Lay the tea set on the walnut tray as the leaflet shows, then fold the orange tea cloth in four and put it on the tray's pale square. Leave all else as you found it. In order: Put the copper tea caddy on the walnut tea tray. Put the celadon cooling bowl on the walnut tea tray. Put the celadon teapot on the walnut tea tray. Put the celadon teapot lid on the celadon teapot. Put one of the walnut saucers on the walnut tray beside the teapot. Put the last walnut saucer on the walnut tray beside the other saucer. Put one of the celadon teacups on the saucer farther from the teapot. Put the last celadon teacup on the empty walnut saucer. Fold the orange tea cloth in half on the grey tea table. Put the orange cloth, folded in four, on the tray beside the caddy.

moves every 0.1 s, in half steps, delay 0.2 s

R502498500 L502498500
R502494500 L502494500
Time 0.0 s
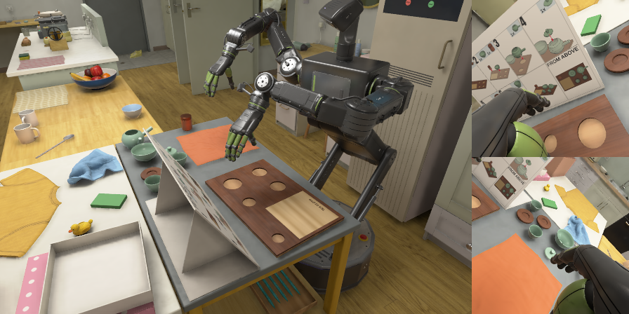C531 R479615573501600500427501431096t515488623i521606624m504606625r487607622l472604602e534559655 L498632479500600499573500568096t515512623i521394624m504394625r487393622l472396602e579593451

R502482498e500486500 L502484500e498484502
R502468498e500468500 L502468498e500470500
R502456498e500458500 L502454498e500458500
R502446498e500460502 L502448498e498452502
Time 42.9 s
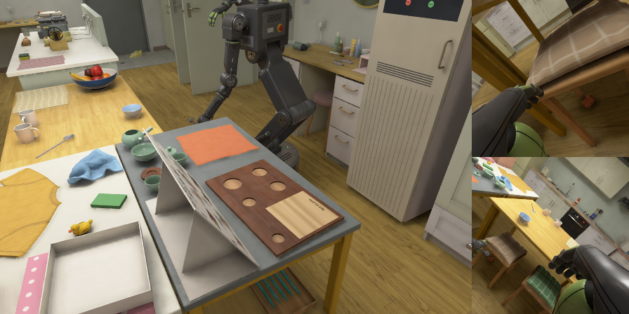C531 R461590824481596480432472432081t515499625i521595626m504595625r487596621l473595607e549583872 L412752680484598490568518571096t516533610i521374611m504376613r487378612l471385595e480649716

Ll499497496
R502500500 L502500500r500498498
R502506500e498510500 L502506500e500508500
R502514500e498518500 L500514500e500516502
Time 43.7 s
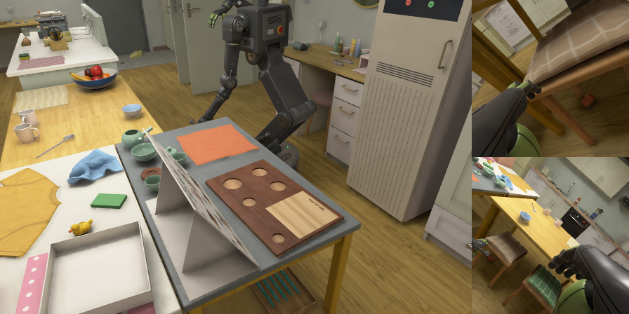C531 R461593824481596480432472432081t515499625i521595626m504595625r487596621l473595607e549587872 L412755680484598490568518571096t515536606i521370607m504370608r487369604l470377586e480652716

R502544500e502544500 L502546500e490538492
R502548500e502546500 L500548498e482538487
R502544500e502544500 L500544498e488538492
R502538500e500540500 L500538500e498540498
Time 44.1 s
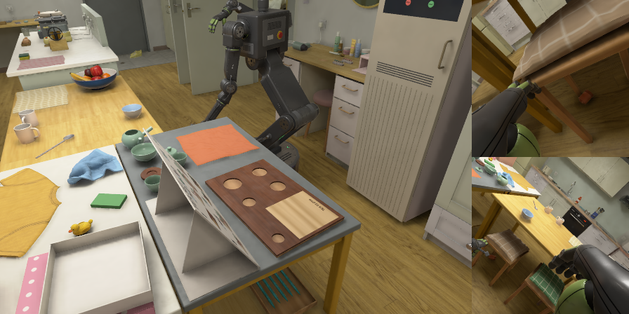C531 R461602824481596480432472432081t515499625i521595626m504595625r487596621l473595607e549595872 L412764680484598490568518571096t515536606i521370607m504370608r487369604l470377586e479660715

R502536500e500538500 L500536500e502540500
R502536500e500538500 L500538500e500540500
R502538500e500540500 L500540500e500542500
R502540500e500542500 L500540500e502542502
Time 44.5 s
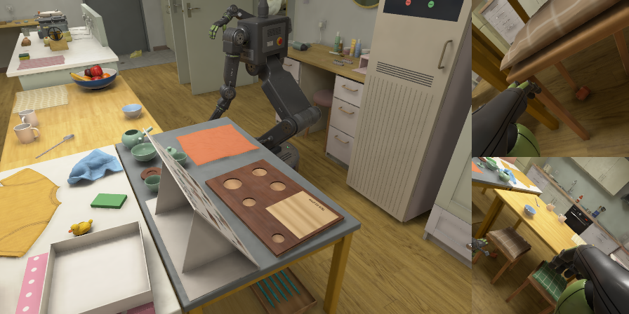C531 R461611824481596480432472432081t515499625i521595626m504595625r487596621l473595607e549604872 L412773680484598490568518571096t515536606i521370607m504370608r487369604l470377586e478668714

R502542500e500542500 L502540500e500542500
R502542500e500542500 L500540500e496540498
R502540500e500542500 L500538500e498540500
R502538500e500540500 L500538500e502540502
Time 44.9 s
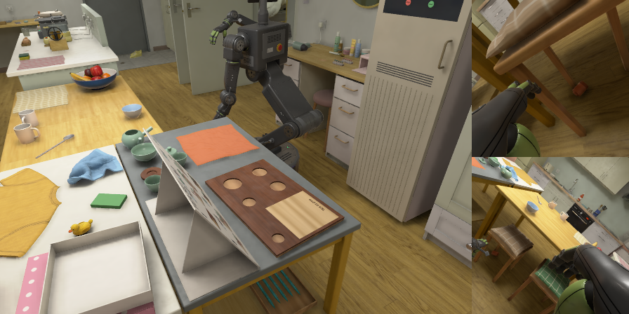C531 R461620824481596480432472432081t515499625i521595626m504595625r487596621l473595607e549613872 L412782680484598490568518571096t515536606i521370607m504370608r487369604l470377586e478678714

R502538500e500540500 L502540502e498540498
R502538500e500540500 L500540500e496540498
R500538500e500540500 L500538500e502542500
R500538500e498540500 L500536500e506542504
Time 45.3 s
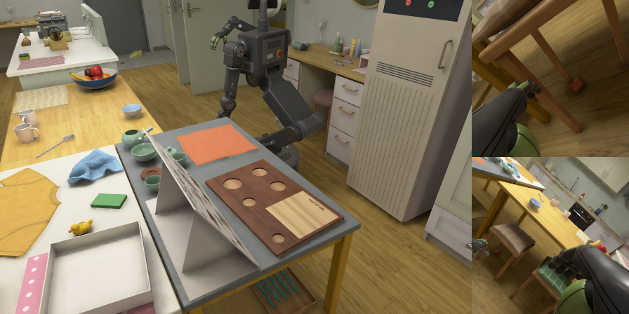C531 R462629824481596480432472432081t515499625i521595626m504595625r487596621l473595607e549622872 L412791680484598490568518571096t515536606i521370607m504370608r487369604l470377586e477686714

R502538500e500540500 L502538500e504542502
R502540502e500542500 L500540500e496540498
R502542502e500542500 L500540500e496540498
R500540500e500540500 L500540500e500540500
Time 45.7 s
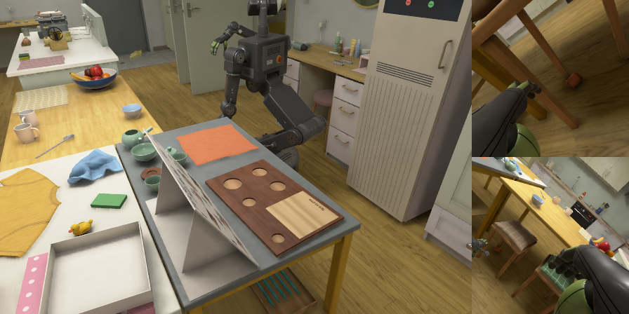C531 R462638824481596480432472432081t515499625i521595626m504595625r487596621l473595607e549631872 L412800680484598490568518571096t515536606i521370607m504370608r487369604l470377586e478695714

R500538500e500540500 L502538502e504542502
R500538500e498540500 L500538500e504542502
R502540500e500542500 L500540500e500542500
R502542500e500544500 L500542500e496542498
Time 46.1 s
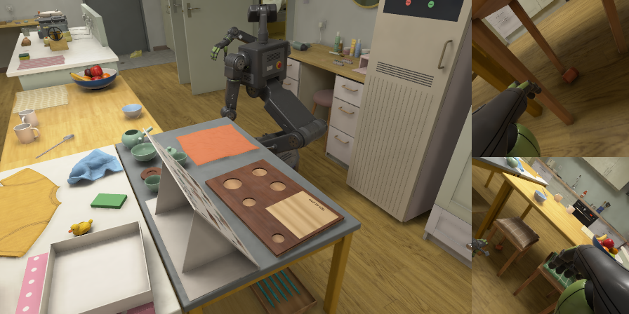C531 R462647824481596480432472432081t515499625i521595626m504595625r487596621l473595607e549640872 L412809680484598490568518571096t515536606i521370607m504370608r487369604l470377586e477704714

R500540502e500542500 L500538500e500542500
R500540502e500540500 L500538500e498540500
R500538500e500538500 L502538500e502540500
R502538500e500540500 L500538500e502540500
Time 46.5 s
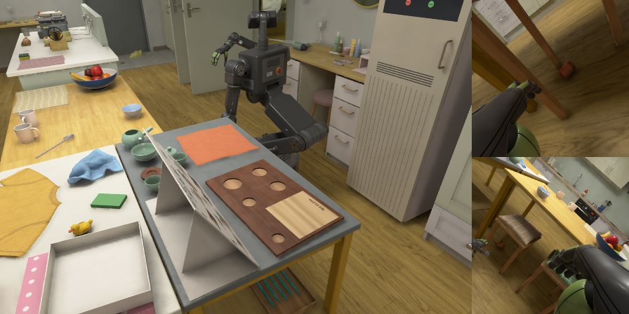C531 R462656824481596480432472432081t515499625i521595626m504595625r487596621l473595607e549649872 L411818680484598490568518571096t515536606i521370607m504370608r487369604l470377586e477713714

R502538500e500540500 L500538500e502542502
R500542500e500542500 L500540500e498542500
R500538502e500540500 L500538500e500542500
R500538502e500540500 L500538500e502542500
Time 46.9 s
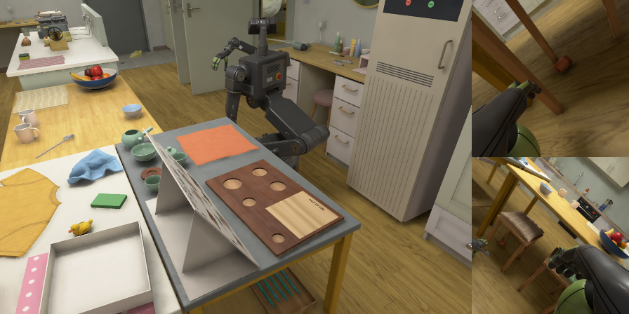C531 R462665824481596480432472432081t515499625i521595626m504595625r487596621l473595607e549658872 L412827680484598490568518571096t515536606i521370607m504370608r487369604l470377586e477722714

R500540500e500540500 L500540500e500542500
R500540500e500542500 L500540500e500542500
R502540500e500542500 L500538500e502542502
R502538502e500540500 L500538500e504540502
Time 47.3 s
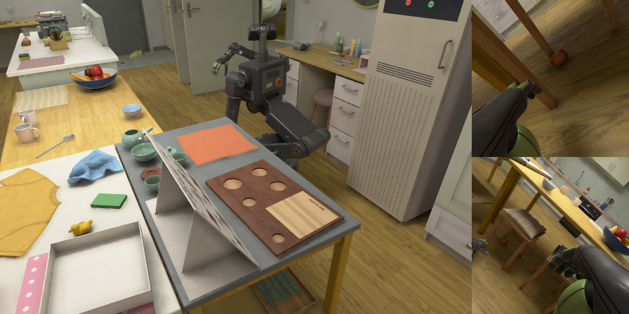C531 R462674824481596480432472432081t515499625i521595626m504595625r487596621l473595607e549667872 L412836680484598490568518571096t515536606i521370607m504370608r487369604l470377586e477731714

R500536502e500538500 L500534500e508544506
R500528502e498534500 L500528500e518544513
R500522500e498528500 L500522502e514536512
R500516500e498518500 L500514500e506522504
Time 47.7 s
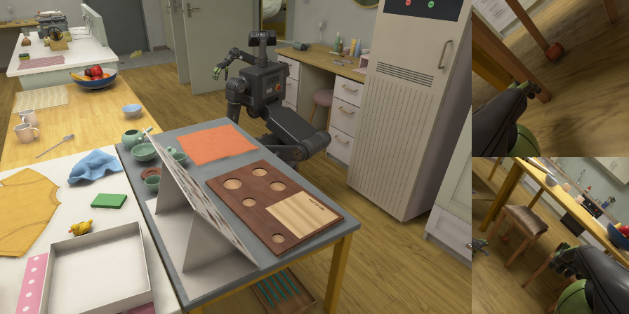C531 R462682824481596480432472432081t515499625i521595626m504595625r487596621l473595607e549676872 L412844680484598490568518571096t515536606i521370607m504370608r487369604l470377586e478740714

R500510500 L500508500e500508500
Le498502498
hold
hold
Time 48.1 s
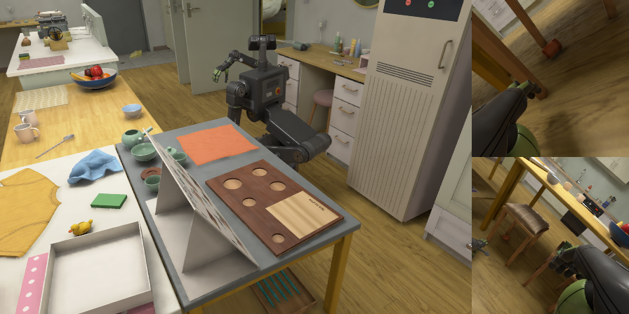C531 R462686824481596480432472432081t515499625i521595626m504595625r487596621l473595607e549680872 L412848680484598490568518571096t515536606i521370607m504370608r487369604l470377586e480746716

L500498500
hold
B502500501
B511499508
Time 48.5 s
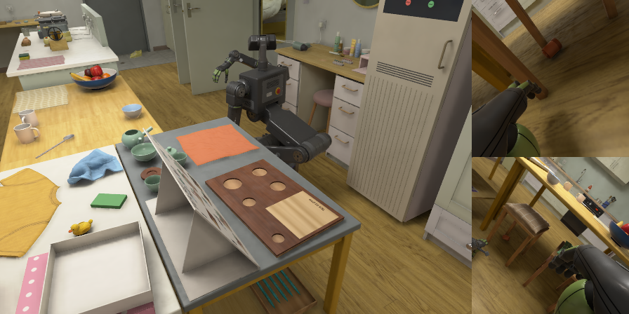C531 R462686824481596480432472432081t515499625i521595626m504595625r487596621l473595607e549680872 L412848680484598490568518571096t515536606i521370607m504370608r487369604l470377586e480746716

B525499518
B539499528
B550498536
B556498540
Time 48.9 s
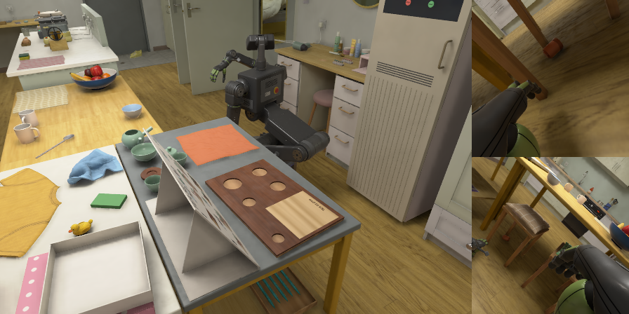C531 R455686826481596480435472429081t515499625i521595626m504595625r487596621l473595607e543680876 L410848681484598490565518573096t515536606i521370607m504370608r487369604l470377586e478746718

B557498540
B552499537
B542499530
B529499521
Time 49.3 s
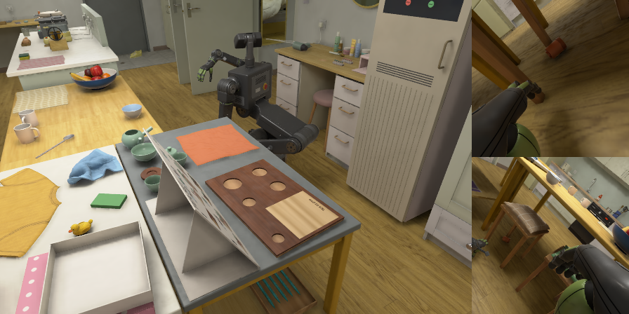C531 R427686835484596477445472422081t515499625i521595626m504595625r487596621l473595607e505680896 L402848684486598488555518581096t515536606i521370607m504370608r487369604l470377586e463746731

B513499510
hold
hold
hold
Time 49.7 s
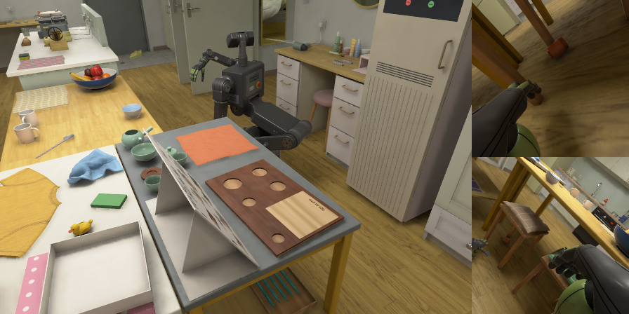C531 R418686836486596477448472419081t515499625i521595626m504595625r487596621l473595607e494680901 L399848685487598487552518584096t515536606i521370607m504370608r487369604l470377586e459746734

hold
hold
hold
hold
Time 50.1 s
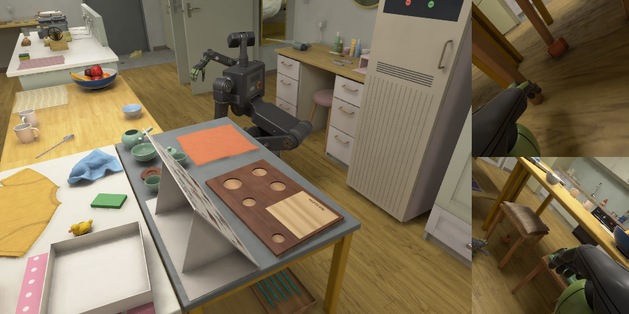C531 R419686836485596477448472419081t515499625i521595626m504595625r487596621l473595607e494680900 L400848685487598487552518583096t515536606i521370607m504370608r487369604l470377586e459746734

B504506500
B511518500
B520532500
B525540499
B525540499
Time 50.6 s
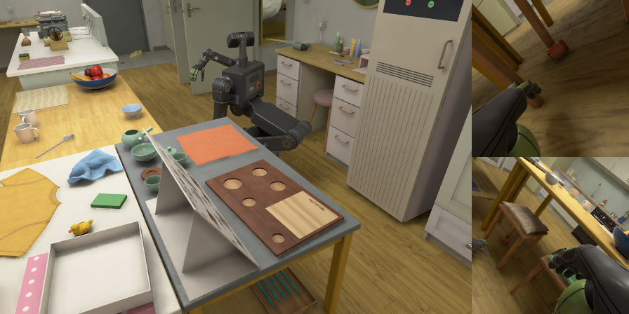C531 R416686834485596476448472419081t515499625i521595626m504595625r487596621l473595607e491680899 L396847683486598487552518583096t515536606i521370607m504370608r487369604l470377586e456746732

B521533500
B513521500
B504510500
B499513500
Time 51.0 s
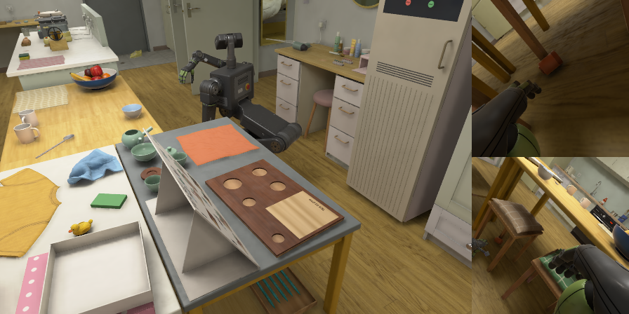C531 R397686826485596477448473419081t515499625i521595626m504595625r487596621l473595607e473680891 L378848676487598487552518583096t515536606i521370607m504370608r487369604l470377586e438746725

B498527500
B499538500
B500538500
B500526500
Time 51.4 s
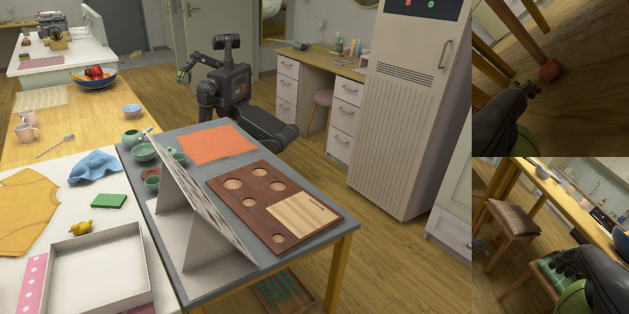C531 R392686820485596476448472420081t515499625i521595626m504595625r487596621l473595607e466680882 L372847668486598487552518583096t515536606i521370607m504370608r487369604l470377586e430746715

B501513499
B504513500
B508525500
B511537500
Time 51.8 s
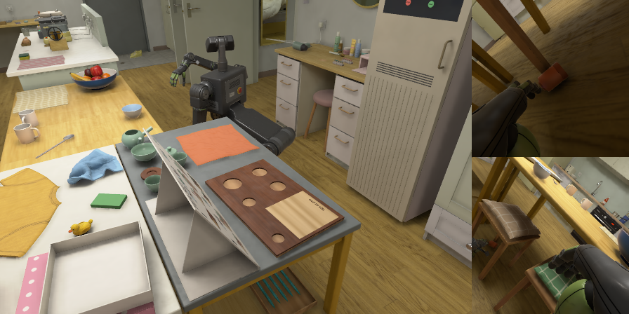C531 R386686811485596477448473419081t515499625i521595626m504595625r487596621l473595607e462680876 L366848660487598488552518583096t515536606i521370607m504370608r487369604l470377586e426746709

B511540500
B508530500
B504514500
hold
